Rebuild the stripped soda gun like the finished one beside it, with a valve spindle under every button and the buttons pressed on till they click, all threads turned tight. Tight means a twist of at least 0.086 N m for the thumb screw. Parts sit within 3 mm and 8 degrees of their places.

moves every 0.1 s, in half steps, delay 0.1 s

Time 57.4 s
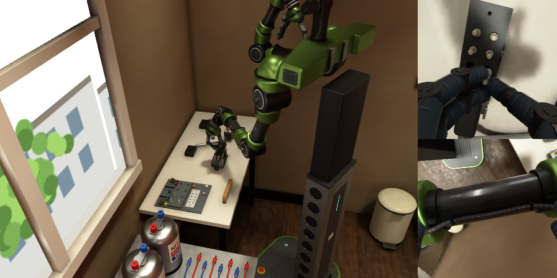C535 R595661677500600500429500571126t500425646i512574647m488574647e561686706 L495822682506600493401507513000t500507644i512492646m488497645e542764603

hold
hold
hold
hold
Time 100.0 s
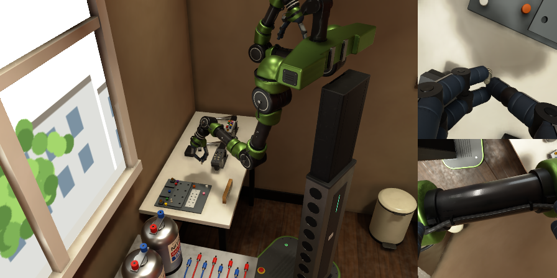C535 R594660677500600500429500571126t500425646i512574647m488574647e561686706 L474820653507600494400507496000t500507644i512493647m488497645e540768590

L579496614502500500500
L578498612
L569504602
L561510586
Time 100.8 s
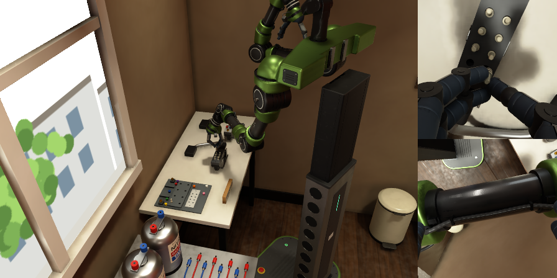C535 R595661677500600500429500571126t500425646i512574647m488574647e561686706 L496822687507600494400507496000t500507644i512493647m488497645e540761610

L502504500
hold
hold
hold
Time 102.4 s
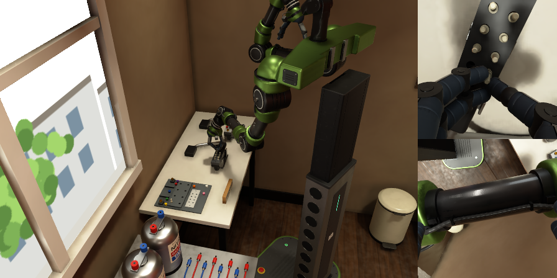C535 R595660677500600500429500571126t500425646i512574647m488574647e561686707 L497826688507600495400507496000t500507645i512493647m488497645e540761610

hold
hold
L501510498
L501520498t500496499i500506498
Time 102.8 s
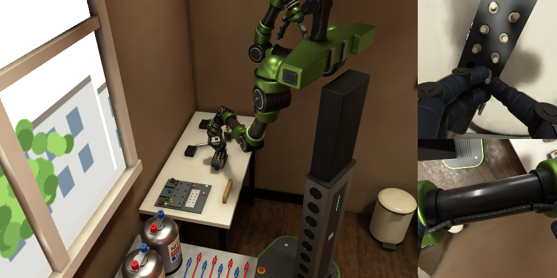C535 R595660677500600500429500571126t500425646i512574647m488574647e561686707 L497826687507600495400507496000t500508645i512493647m488497645e540761610

L501518498t500499500i500502499m500501500
Lt500501500i500499500m500499500
Lt500502500i500498500m500498500
Lt500504500i500497500m500496500
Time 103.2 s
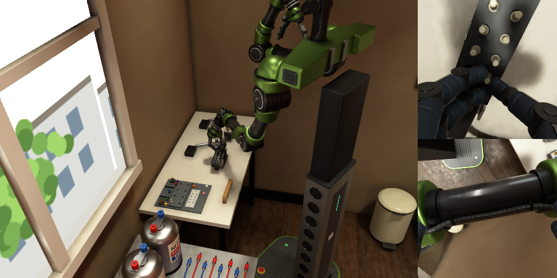C535 R595661677500600500429500571126t500425646i512574647m488574647e561686707 L497829688507600495400507496000t500508645i512491647m488497645e540760610

Lt500505500i500496500m500495500
Lt500506500i500494500m500492501
Lt500504500i500496499m500493501
Lm500494501
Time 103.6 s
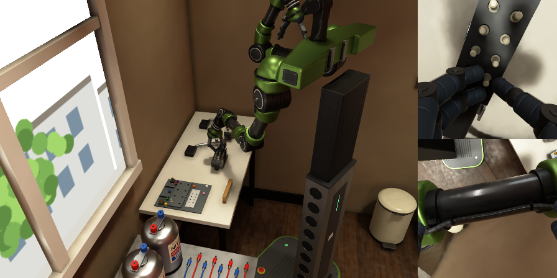C535 R595660677500600500429500571126t500425646i512574647m488574647e561686706 L497829687507600495400507496008t500514645i512487647m488491646e540760610

hold
L500496498
L499482496
L496466493
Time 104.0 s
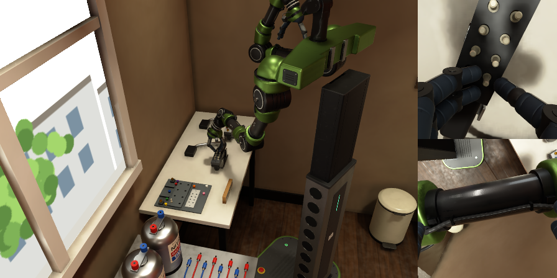C535 R595661677500600500429500571126t500425646i512574647m488574647e561686706 L497829687507600495400507496012t500515645i512486646m488486646e540760610

L484460477500502500500
L471462458
L451476430
L434486410500502500500
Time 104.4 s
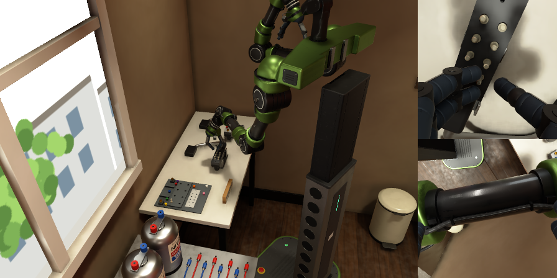C535 R595661677500600500429500571126t500425646i512574647m488574647e561686707 L494823684507600495400507497012t500515645i512486646m488486646e540762607

L424496396
L418498391500504500500
L418498389
L417498387
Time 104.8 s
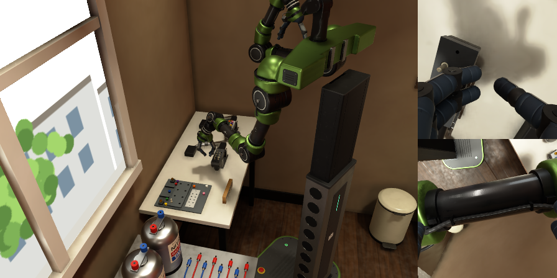C535 R595660677500600500429500571126t500425646i512574647m488574647e561686707 L483822669507600495400507498012t500515645i512486646m488486646e539766597

L417502387500502502500
L416506387
L418510389498504500500
L418512389
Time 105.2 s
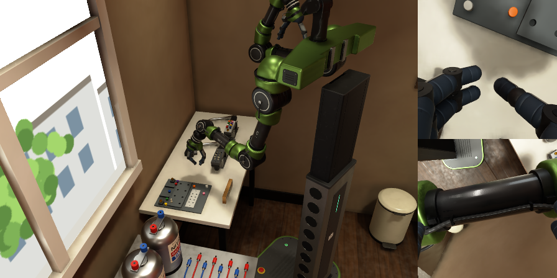C535 R594660677500600500429500571126t500425646i512574647m488574647e561686707 L467823648507600495400507500013t500515645i512486646m488486646e539768588

L418518389
L418522391500502502500
L418528391500504502500
L420530390
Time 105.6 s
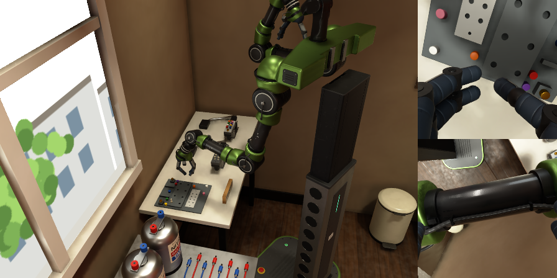C535 R594660677500600500429500571126t500425646i512574647m488574647e561686707 L453826630507600494400507501013t500515645i512486646m488486646e537769582

L421534392
L421534394500502502500
L428532403
L437530413
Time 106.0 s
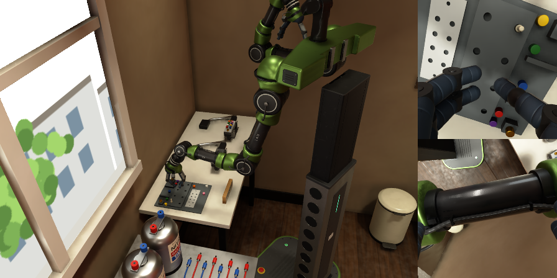C535 R594660677500600500429500571126t500425646i512574647m488574647e561686707 L440832612507600495400507503013t500515645i512486646m488486646e533768579

L455532437499502502500
L474534461
L489526480
hold
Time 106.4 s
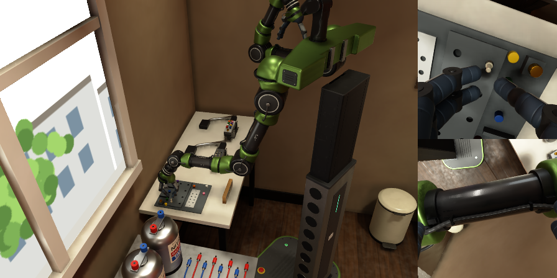C535 R594660677500600500429500571126t500425646i512574647m488574647e561686707 L433838602507600494400507504013t500515645i512486646m488486646e528767578

L501504498500500500500
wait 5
L504498501
hold
hold
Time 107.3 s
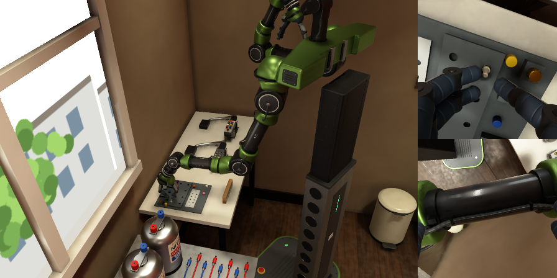C535 R594660677500600500429500571126t500425646i512574647m488574647e561686707 L432839602507600494400507504013t500515645i512486646m488486646e527767578

hold
L502506500
L502516500
L502522500
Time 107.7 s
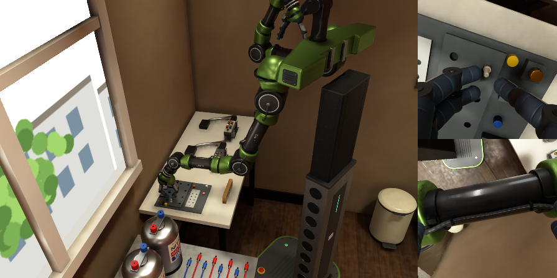C535 R594660677500600500429500571126t500425646i512574647m488574647e561686707 L432840602507600494400507504013t500515645i512486646m488486646e527767578

L502522500
L504514499
hold
hold
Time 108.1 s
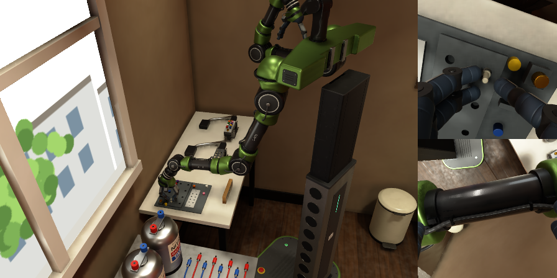C535 R594660677500600500429500571126t500425646i512574647m488574647e561686707 L432843602507600494400507504013t500515645i512486646m488486646e527767578

Lt500496500i500503500m500503500
Lt500495500i500504500m500504500
Lt500495500m500504500
Lt500495500i500504500m500504500
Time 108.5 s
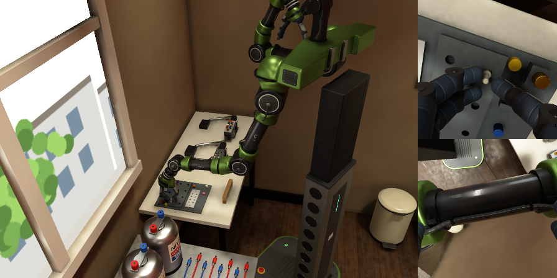C535 R594660677500600500429500571126t500425646i512574647m488574647e561686707 L433843602507600494400507504006t500512645i512488646m488489646e527767578

Lt500495500i500504500m500504500
Lt500495500i500504500m500504500
L502496500t500499500i500499500m500505500
L502484500t500498499i500502499m500501500
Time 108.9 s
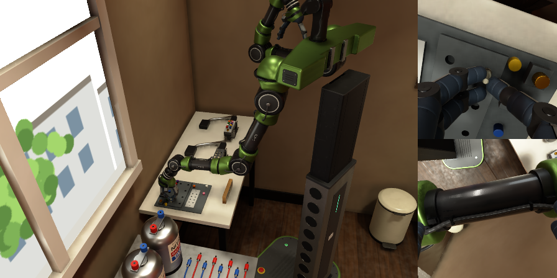C535 R594660677500600500429500571126t500425646i512574647m488574647e561686707 L433843602507600494400507504000t500507646i512491647m488493646e527767578

L503468503500502500500t500495497i500505498m500502498
L514452513500504500500t500494497i500507498m500502498
L526442528500508500500t500494497m500503498
L545434548500512500500
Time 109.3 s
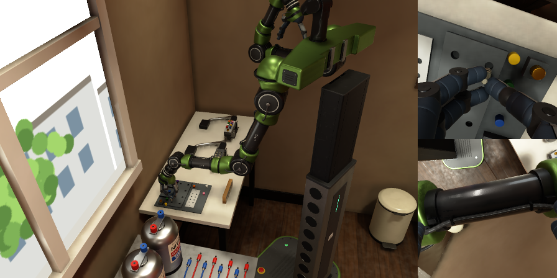C535 R594660677500600500429500571126t500425646i512574647m488574647e561686707 L433838603507600494400507505000t500506645i512491647m488495645e528767578

L560428567500514500500t500496499m500501500
L572426581500516500500t500497499
L576426588500518500500t500496499
L581434591500518500500t500495498i500506497m500502499
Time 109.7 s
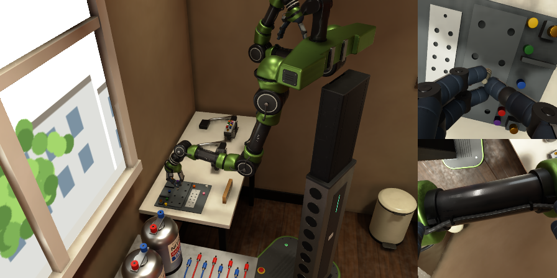C535 R594660677500600500429500571126t500425646i512574647m488574647e561686706 L443827614506600493401507513000t500506645i512491647m488495645e534769578

L582442595502518500500i500507497
L586454596502518500500
L587464599501518498500m500502499
L590476601500518498500
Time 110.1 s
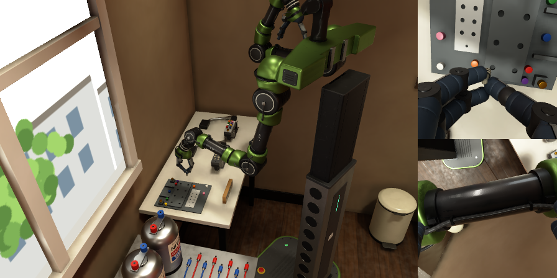C535 R594660677500600500429500571126t500425646i512574647m488574647e561686706 L456818630505600493403506524000t500506645i512491647m488496645e540770579

L590486603500518498500
L591492605500518500500t500497499i500505498m500501500
L591498605502518500500t500496499i500506498
L593500604502518500500t500498499i500504498m500499500
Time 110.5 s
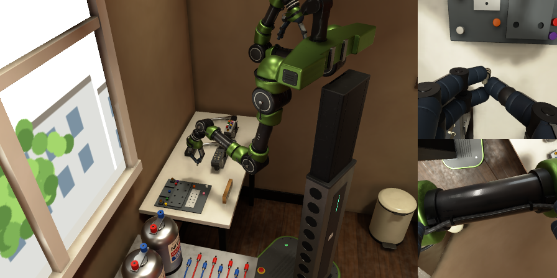C535 R594660677500600500429500571126t500425646i512574647m488574647e561686706 L470815648504600492406507534000t500506645i512491647m488495645e542770582

L592504602502518500500t500498499
L592506602500518500500i500505498
L590510603500518498500i500504498
L590512603500518498500
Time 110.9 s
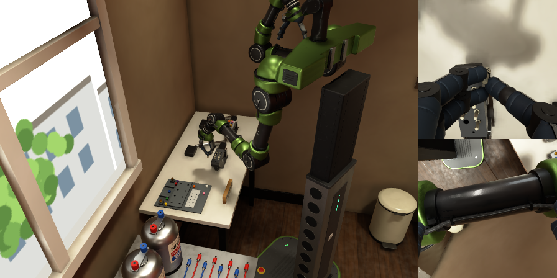C535 R594660677500600500429500571126t500425646i512574647m488574647e561686706 L485816665503600492410506543000t500506645i512491646m488495645e544769587

L587514599502516500500
L578514587502514500500
L563518571502512500500
L543524547502510500500
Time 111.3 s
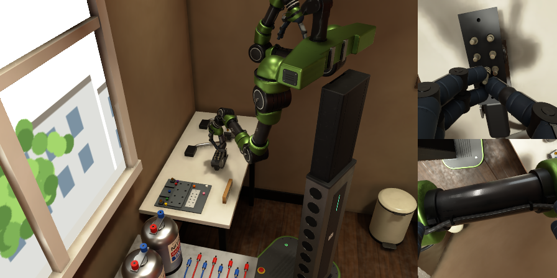C535 R595661677500600500429500571126t500425646i512574647m488574647e561686706 L498819682503600491414507551000t500506645i512491646m488494645e544767596

L525532525
L511526510
hold
hold
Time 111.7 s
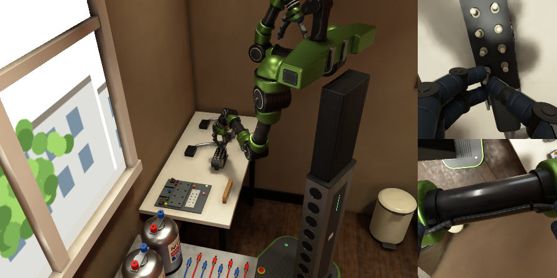C535 R595661677500600500429500571126t500425646i512574647m488574647e561686706 L503823687502600491416507554000t500506645i512491646m488494645e545766600

L501500498
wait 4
L501500496
hold
hold
L499498496
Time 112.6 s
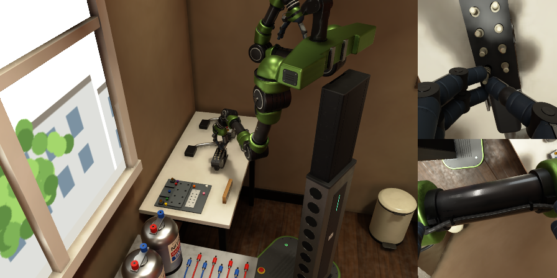C535 R595660677500600500429500571126t500425646i512574647m488574647e561686707 L503824687503600492416507554000t500506645i512491646m488494645e545766599

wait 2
L501498498
L501500498
L502504500
L502508500
L502508500
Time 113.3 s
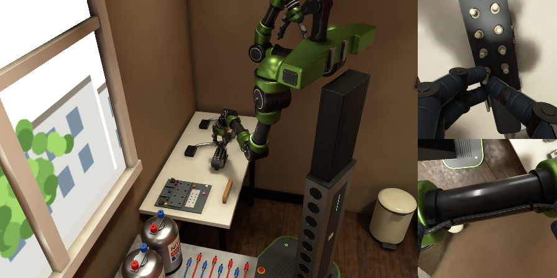C535 R595660677500600500429500571126t500425646i512574647m488574647e561686707 L503824686503600492416507554000t500506645i512491646m488494645e545766599

L502508500
L500508498
L500506498
hold
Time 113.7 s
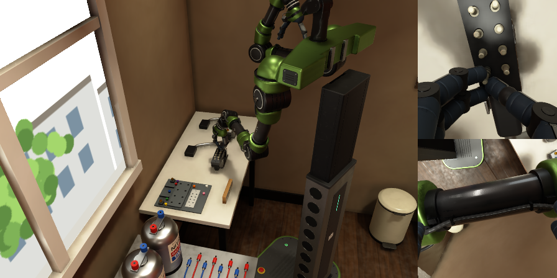C535 R595660677500600500429500571126t500425646i512574647m488574647e561686707 L503826687503600492416507554000t500506645i512491646m488494645e545766600

hold
L501500498
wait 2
L501510498
L501518498t500499499i500503499
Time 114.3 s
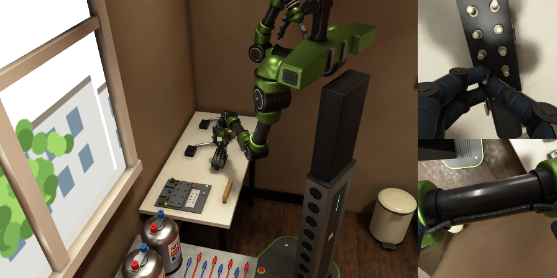C535 R595660677500600500429500571126t500425646i512574647m488574647e561686707 L503827687503600492416507554000t500506645i512491646m488494645e545766600

L501518498t500499500i500501500
Lt500501500i500499500m500499500
Lt500502500i500498500m500497500
Lt500504500i500497500m500496500
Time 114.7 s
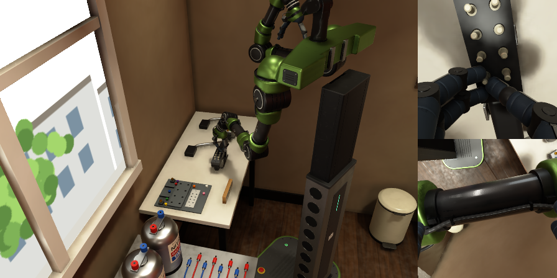C535 R595660677500600500429500571126t500425646i512574647m488574647e561686707 L503829687503600492416507554000t500507645i512490647m488494645e545766600

Lt500505500i500495500m500495500
Lt500507500i500495500m500495501
Li500498500m500495501
Lt500505500
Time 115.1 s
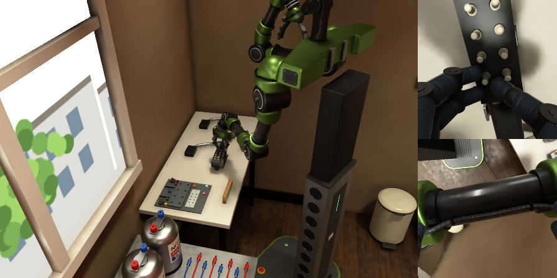C535 R595660677500600500429500571126t500425646i512574647m488574647e561686707 L503829687503600492416507554009t500513645i512485646m488489645e545766600

Lt500504500
L500498498
L500484498t500502501
L500470498
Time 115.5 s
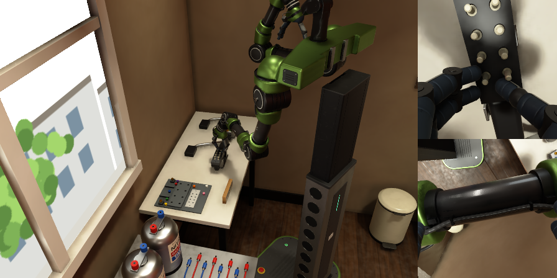C535 R595660677500600500429500571126t500425646i512574647m488574647e561686707 L503829686503600492416507554014t500517645i512486646m488486646e545766600

L501458498t500499500
L502458500t500498500
L501468498
hold
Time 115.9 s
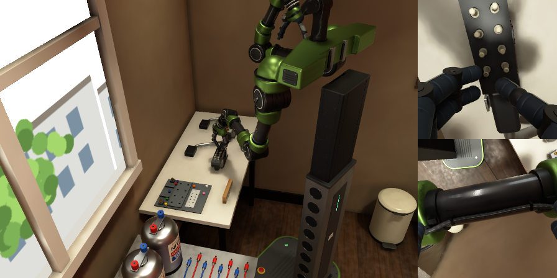C535 R595660677500600500429500571126t500425646i512574647m488574647e561686707 L503823687503600492416506554014t500517646i512486646m488486646e545766599

L501492498
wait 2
Lt500503501i500497501m500496502
Lt500517505i500483505m500482505
Lt500538505i500462505m500462505
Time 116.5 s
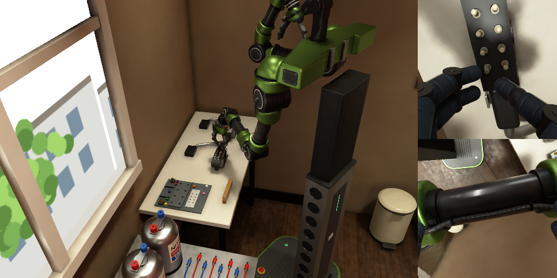C535 R595660677500600500429500571126t500425646i512574647m488574647e561686707 L503822686503600492416507554014t500516646i512485647m488486646e545766599

Lt500548500i500453500m500453500
Lt500543495i500456495m500456495
hold
hold
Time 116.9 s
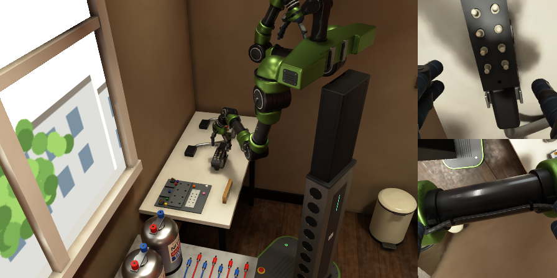C535 R595660677500600500429500571126t500425646i512574647m488574647e561686707 L503822686503600492416507554106t500563649i512440650m488440650e545766599

Lm500495499
hold
L498498490t500492500i500508500m500509500
L490498476500498500500t500488500i500512500m500512500
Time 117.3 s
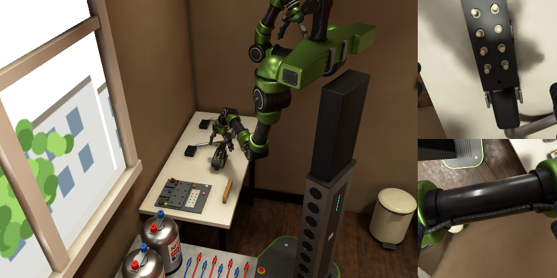C535 R595660677500600500429500571126t500425646i512574647m488574647e561686707 L503822686503600492416507554126t500575646i512426647m488426647e545766599

L476498453500496500500i500512500m500511500
L462498425502492501500t500490499i500511499m500510499
L451498403502490501500t500490500i500511500m500511500
L442498387502488501500t500489500i500511500m500511500
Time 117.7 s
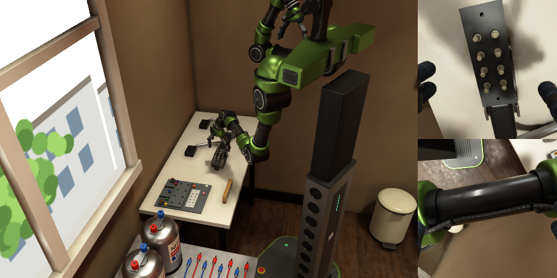C535 R595661677500600499429500571126t500425646i512574647m488574647e561686707 L498822678503600492415506552101t500560646i512442647m488442647e545767595

L438498380502488501500t500489500i500512500m500512500
L436500378504486501500t500489499i500512496m500512497
L435506376502486501500t500489494i500512492m500512493
L438512378502486501500t500488489i500513485m500513487
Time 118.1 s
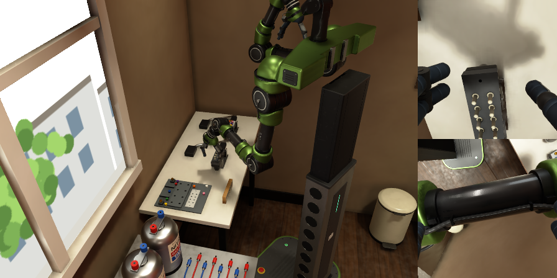C535 R594660677500600500429500571126t500425646i512574647m488574647e561686707 L488822659503600495411505546073t500547645i512457645m488456645e548770582

L438520378503488503500t500489488i500505494m500508491
L440528379503488503500t500496499i500501500m500501500
L441538381503486503500t500499497i500502496m500501497
L441544383503486503500t500500499i500501499m500500499
